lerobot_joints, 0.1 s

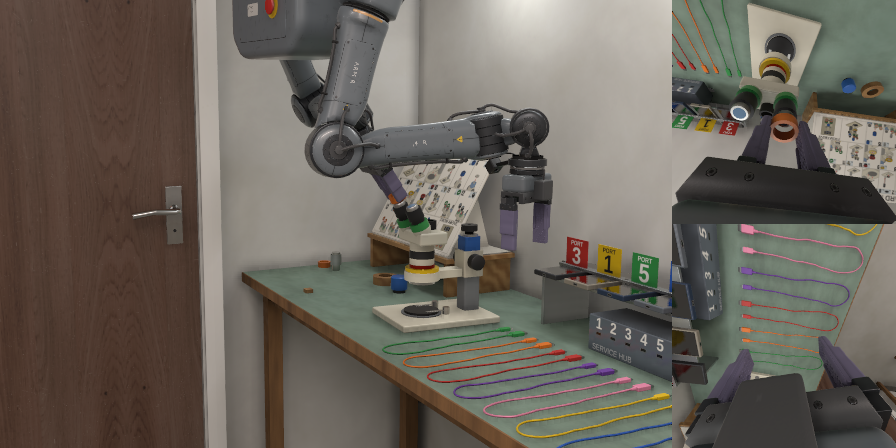R joints -22 -3 20 122 21 -102 34, 269 -380 248, 0 0 -100, -96 -27 0, 94. L joints 36 28 -100 128 -31 -98 123, 243 23 292, 57 -6 -82, 12 99 1, 36. Torso joints 701. Base. Camera -783 -1559 528, 48 86 -16, 88 -48 0
{"right_j1.pos": -21.6, "right_j2.pos": -3.3, "right_j3.pos": 19.7, "right_j4.pos": 122.3, "right_j5.pos": 21.0, "right_j6.pos": -101.7, "right_j7.pos": 34.5, "right_grip.pos": 100, "left_j1.pos": 36.0, "left_j2.pos": 27.7, "left_j3.pos": -100.1, "left_j4.pos": 128.0, "left_j5.pos": -30.6, "left_j6.pos": -98.0, "left_j7.pos": 123.1, "left_grip.pos": 38, "t1.pos": 701.2, "forward.pos": 0.0, "left.pos": 0.0, "turn_left.pos": 0.0}

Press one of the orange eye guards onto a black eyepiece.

{"right_j1.pos": -21.5, "right_j2.pos": -3.3, "right_j3.pos": 19.7, "right_j4.pos": 122.3, "right_j5.pos": 20.9, "right_j6.pos": -101.7, "right_j7.pos": 34.5, "right_grip.pos": 100, "left_j1.pos": 36.5, "left_j2.pos": 27.5, "left_j3.pos": -100.9, "left_j4.pos": 127.6, "left_j5.pos": -30.8, "left_j6.pos": -97.7, "left_j7.pos": 124.1, "left_grip.pos": 28, "t1.pos": 701.2, "forward.pos": -0.2, "left.pos": 0.2, "turn_left.pos": 0.0}
